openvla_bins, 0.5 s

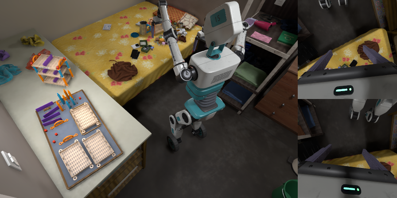R 479 -483 1596, -3 60 80, -90 33 -29, 128. L 96 -580 1530, -3 60 80, -90 34 -29, 128. Base. Camera 1218, 3 -60 -80

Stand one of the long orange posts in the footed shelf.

128 128 128 128 128 128 255 128 128 128 128 128 128 255 205 141 194
